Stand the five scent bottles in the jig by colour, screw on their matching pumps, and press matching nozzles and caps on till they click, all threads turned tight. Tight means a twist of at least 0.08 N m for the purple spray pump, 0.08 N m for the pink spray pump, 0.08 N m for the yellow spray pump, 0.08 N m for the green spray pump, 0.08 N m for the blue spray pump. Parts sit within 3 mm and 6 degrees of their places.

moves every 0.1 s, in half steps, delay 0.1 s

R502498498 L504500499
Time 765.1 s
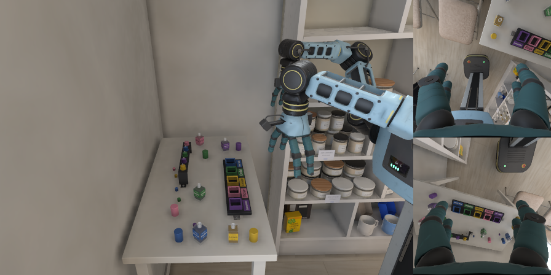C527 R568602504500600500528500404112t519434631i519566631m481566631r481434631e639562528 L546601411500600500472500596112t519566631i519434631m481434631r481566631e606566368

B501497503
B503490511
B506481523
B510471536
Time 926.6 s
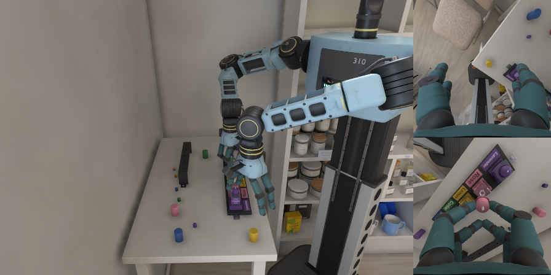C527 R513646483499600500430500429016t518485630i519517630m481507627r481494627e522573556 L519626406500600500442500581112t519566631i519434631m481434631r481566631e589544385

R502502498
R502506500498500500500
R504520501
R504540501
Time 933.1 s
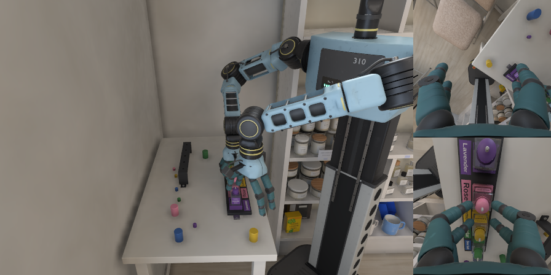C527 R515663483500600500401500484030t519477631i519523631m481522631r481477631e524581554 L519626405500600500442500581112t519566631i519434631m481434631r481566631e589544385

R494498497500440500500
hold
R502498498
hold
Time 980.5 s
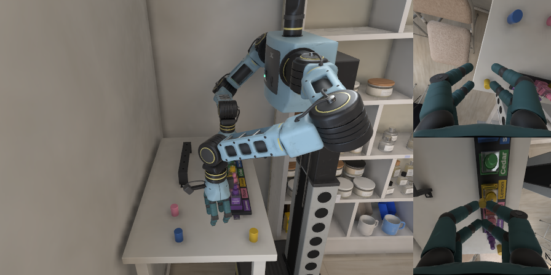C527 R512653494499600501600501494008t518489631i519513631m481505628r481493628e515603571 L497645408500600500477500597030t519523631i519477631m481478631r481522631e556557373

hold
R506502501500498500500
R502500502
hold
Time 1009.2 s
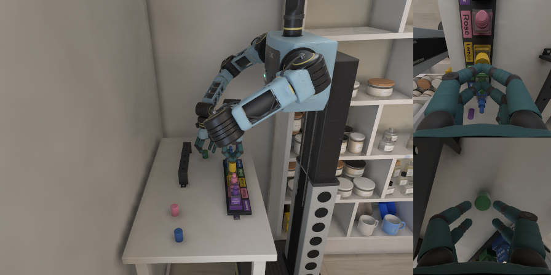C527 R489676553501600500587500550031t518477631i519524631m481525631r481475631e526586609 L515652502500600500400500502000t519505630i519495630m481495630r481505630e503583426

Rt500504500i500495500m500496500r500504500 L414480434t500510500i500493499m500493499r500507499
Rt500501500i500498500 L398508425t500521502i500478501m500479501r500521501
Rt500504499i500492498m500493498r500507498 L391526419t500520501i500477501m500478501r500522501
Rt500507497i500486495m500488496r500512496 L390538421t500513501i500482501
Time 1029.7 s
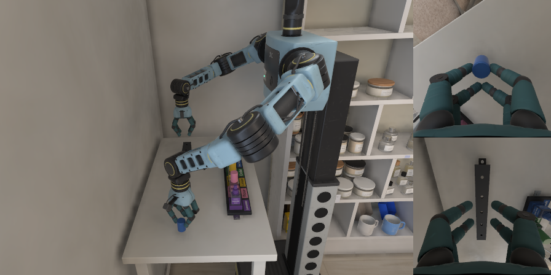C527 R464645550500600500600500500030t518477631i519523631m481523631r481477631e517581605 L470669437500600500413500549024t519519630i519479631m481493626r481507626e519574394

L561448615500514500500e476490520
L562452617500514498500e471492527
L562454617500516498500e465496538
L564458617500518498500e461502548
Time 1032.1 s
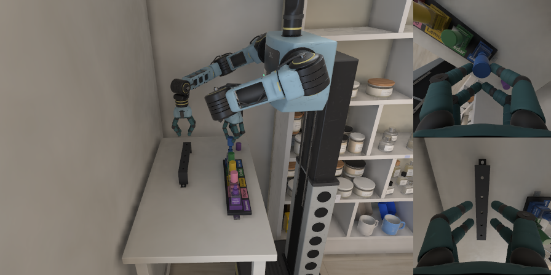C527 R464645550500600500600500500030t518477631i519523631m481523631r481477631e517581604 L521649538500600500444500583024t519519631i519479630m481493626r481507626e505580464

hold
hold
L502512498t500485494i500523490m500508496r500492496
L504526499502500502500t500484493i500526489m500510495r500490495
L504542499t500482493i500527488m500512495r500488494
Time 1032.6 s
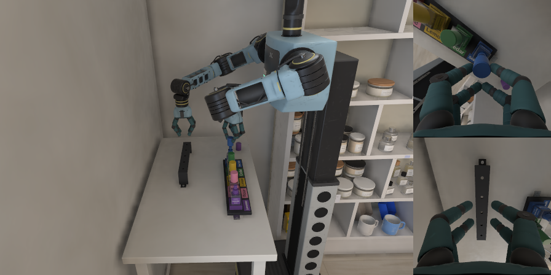C527 R464645550500600500600500500030t518477631i519523631m481523631r481477631e517581604 L521650538500600500444500583024t519519631i519479630m481493626r481506626e505580464

L504550499t500481493i500529487m500512494r500488494
L502544498i500530486m500513493r500487493
L502532498t500486495i500523491m500510495r500490495
Lt500495499i500508498m500503499r500497499
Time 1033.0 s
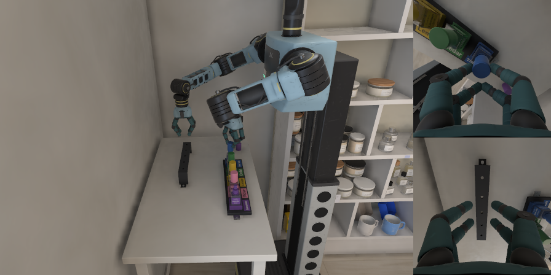C527 R464645550500600500600500500030t518477631i519523631m481523631r481477631e517581604 L521658538499600500444499583023t519518631i519479630m481494626r481505626e507584465

L502506498t500501500i500499500m500499500r500501500
Lt500503500i500497500m500497500r500503500
Lt500505500i500495500m500495500r500505500
Lt500507500i500494500m500487503r500513503
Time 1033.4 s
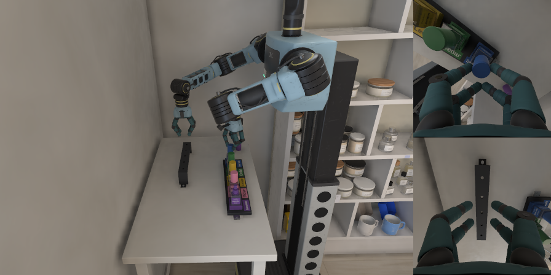C527 R464645550500600500600500500030t518477631i519523631m481523631r481477631e517581604 L521659538499600500444499583027t519520631i519477631m481492627r481507627e507584465

Lt500504500m500486504r500514504
Li500500501m500488503r500513503
L503496496i500502500m500492502
L503478496i500502500m500495501r500505501
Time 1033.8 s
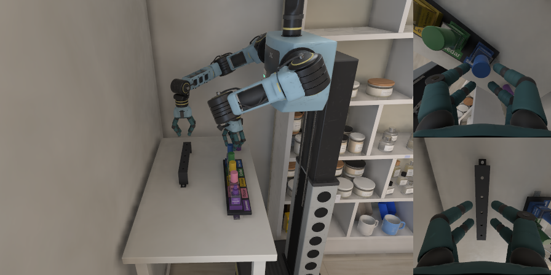C527 R464645550500600500600500500030t518477631i519523631m481523631r481477631e517581604 L521659538499600500444499583038t519526631i519472631m481479630r481520630e507584465

L503460496t500496500i500505500m500501501r500499501
L502458498t500494499i500509498m500509499r500492499
L500470498500500498500t500496500i500504500m500503500r500498500
L501484496t500492498i500513496m500513496r500487496
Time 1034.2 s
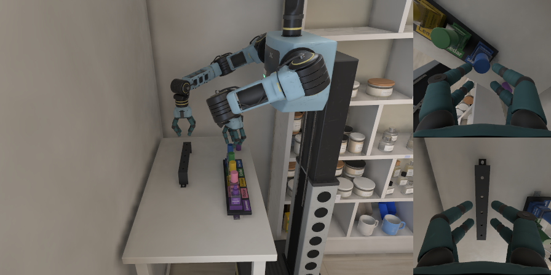C527 R464645550500600500600500500030t518477631i519523631m481523631r481477631e517581604 L521655538499600501444499583029t519523631i519477631m481478631r481522631e506582465

Lt500500501i500499501m500498501r500502501
Lt500502501
L502500498t500498501i500501502m500501502r500500502
Li500503501m500503501
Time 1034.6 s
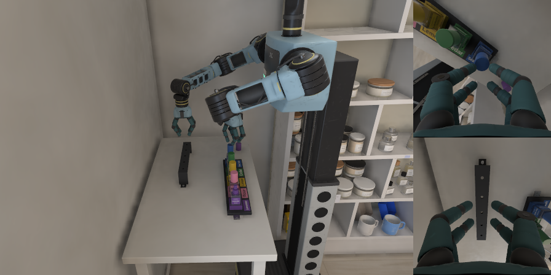C527 R464645550500600500600500500030t518477631i519523631m481523631r481477631e517581604 L521653538500600500444500583024t519520631i519481631m481481631r481519631e506582464

Lt500495500i500505500m500505500r500496500
L502500498t500495500i500505500m500505500r500495500
Lt500495500i500505500m500505500r500495500
Lt500495500i500505500m500505500r500495500
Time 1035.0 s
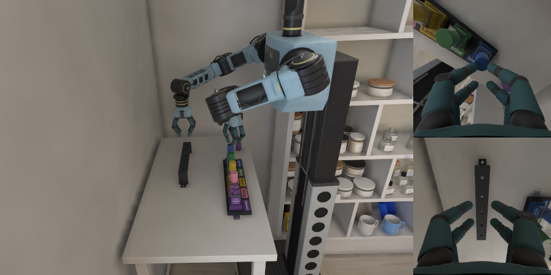C527 R464645550500600500600500500030t518477631i519523631m481523631r481477631e517581604 L521653538500600500444500583012t519514631i519486631m481487631r481514631e506582464

Lt500495500i500505500m500505500r500495500
Lt500495500i500505500m500505500r500495500
Lt500495500i500505500m500505500r500495500
Lt500495500i500505500m500504500r500495500
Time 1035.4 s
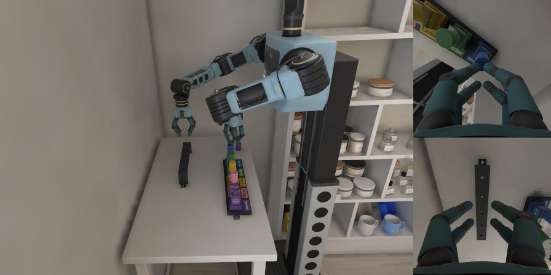C527 R464645550500600500600500500030t518477631i519523631m481523631r481477631e517581604 L521653538500600500444500583000t519508631i519492631m481492631r481509631e506582464

Lt500497499i500505498m500505498r500496498
Lt500489494i500517491m500518491r500483491
L502500498t500494497i500510495m500511495r500490496
Lt500497499i500506498m500506498r500495498
L502502498t500497499
L502506498t500497499i500505498m500505498r500495498
L502512498
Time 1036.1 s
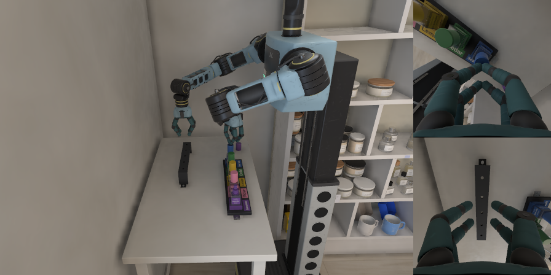C527 R464645550500600500600500500030t518477631i519523631m481523631r481477631e517581604 L521653538500600500444500583000t519506631i519493631m481494631r481507631e506582464

L502518498
L501522496t500497499
L501526496t500489494i500518491m500518490r500482491
R500500500 L500528498500500498500t500480488i500530480m500530479r500470480
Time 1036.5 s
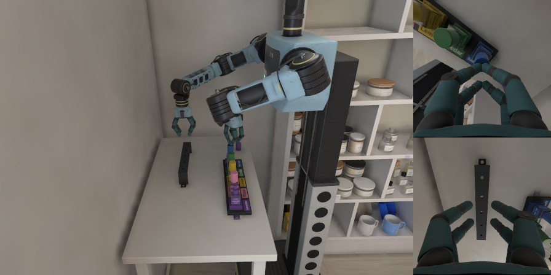C527 R464645550500600500600500500030t518477631i519523631m481523631r481477631e517581604 L521654538499600500444499583000t519506631i519493631m481494631r481507631e506582465

L500528498t500476485i500536474m500535472r500465473
hold
Lm500535473
hold
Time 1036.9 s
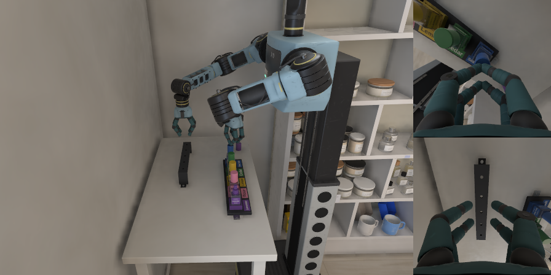C527 R464645550500600500600500500030t518477631i519523631m481523631r481477631e517581604 L521655537499600500444499583000t519504629i519495629m481496631r481505630e506582465

hold
Re498492502
Re491476504
Re482456507
Re478444508
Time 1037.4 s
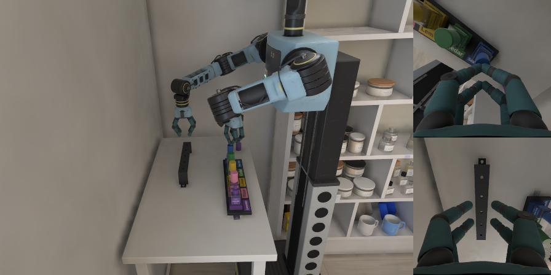C527 R464645550500600500600500500030t518477631i519523631m481523631r481477631e516580604 L521655537499600500444500583000t519504629i519495629m481496631r481505630e506582465

Re477438506
Re477438502
Re478440498
hold
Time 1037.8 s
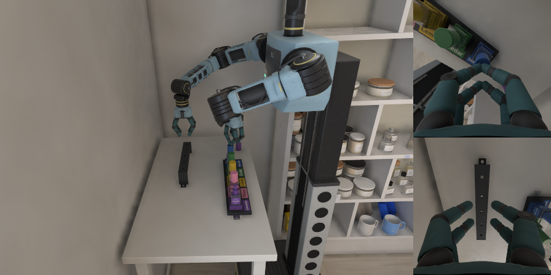C527 R464645550499600500600501500030t518477631i519523631m481523631r481477631e512568605 L521655537499600500444500583000t519504629i519495629m481496631r481505630e506582465

hold
hold
hold
L500508500
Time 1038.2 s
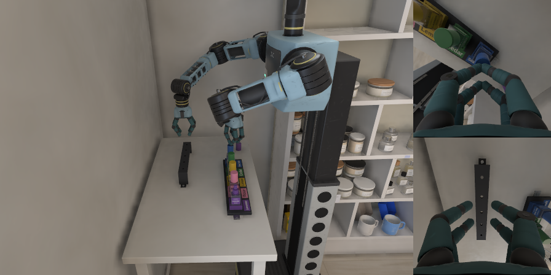C527 R464645550500600500600500500030t518477631i519523631m481523631r481477631e511566605 L521655537499600500444500583000t519504629i519495629m481496631r481505630e506582465

L497488495t500481489i500530481m500530479r500470480
L484468479t500483491i500527484m500527482r500474483
L465448457t500485492i500525486m500525484r500476485
L446446427t500492495i500516491m500516490r500485490
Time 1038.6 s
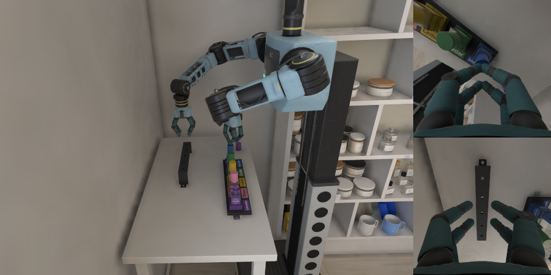C527 R463646551500600500600500500030t518477631i519523631m481523631r481477631e511566605 L519651536500600500444500583000t519505630i519495630m481496631r481505631e504580461

R507496495t500495500i500505500m500505500r500495500 L432456406t500507500i500497498m500497498r500503498
R522498500500498500500 L420468394t500517501i500484500m500483500r500516500
R541502507500496500500 L414476393t500516501i500482501m500482501r500517501
R572512519500490500500t500499500 L414480393
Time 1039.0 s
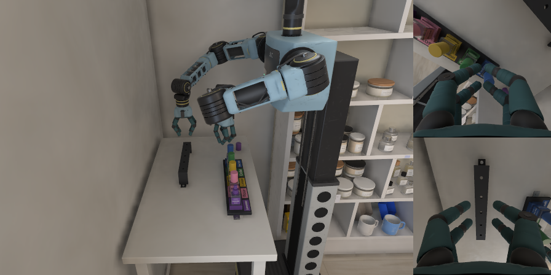C527 R466645551500600500600500501039t518472631i519527631m481527631r481473631e513566607 L506644519500600501444499583018t519518631i519484630m481484631r481517630e499575444

R599522526500484500500e551496546 L416484393i500493501
R621532530500478500500e560496550 L416486393
R630538532500476500500 L416488391r500501500
R634544532500472498500 L414490391
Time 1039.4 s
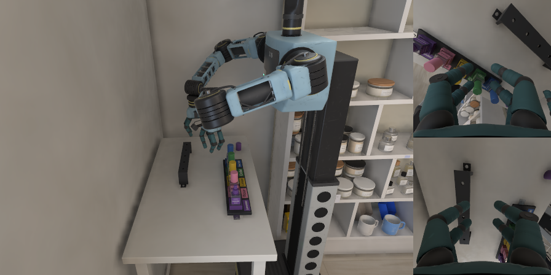C527 R483650556499600500599501512040t518472631i519528631m481528631r481472631e522565615 L492642502500600501444499583029t519523631i519477631m481477631r481523631e499570427

R634546532500470498500 L412492389
R634548532500468498500 L412494391
R632548532500470498500 L414494391
R632550532500470498500 L414496393
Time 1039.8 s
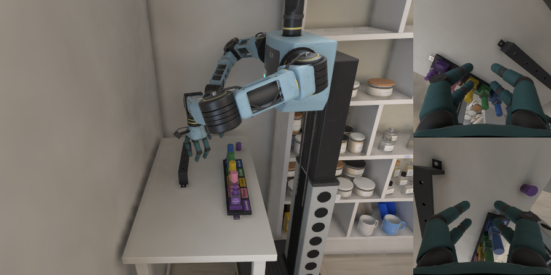C527 R505658562499600500596501529040t518472631i519528631m481528631r481472631e535566622 L477641484500600501444499583029t519523631i519477631m481477631r481523631e503567413

R630552532500472498500 L414498393
R625552531500476500500 L414502391
R613548529500480500500 L414506393
R587542522500486500500 L419512398
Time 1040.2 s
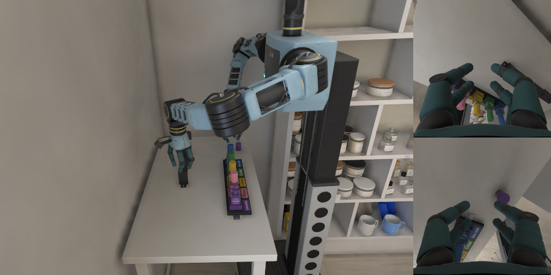C527 R525667567499600500590501543040t518472631i519528631m481528631r481472631e545566625 L463641466500600501444499583029t519523631i519477631m481477631r481523631e506566406

R562534515500490498500 L427516408
R535522506 L445522431
L464526453
R506504499 L482520476
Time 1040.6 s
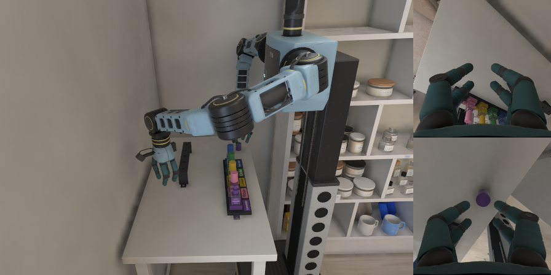C527 R533671569500600500589500547040t518472631i519528631m481528631r481472631e547566625 L452644453500600501444500583029t519523631i519477631m481477631r481523631e507566405

hold
hold
hold
R500514502500500502500
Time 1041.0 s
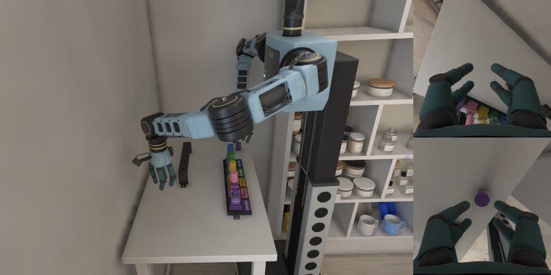C527 R533671569500600500589500547040t518472631i519528631m481528631r481472631e547566625 L451646452500600500444500583029t519523631i519477631m481477631r481523631e507567405

R500530502t500505500i500495500m500495500r500505500 L502500498
R500540502
R502540500t500505500i500495500m500495500r500505500
R502526500t500502500
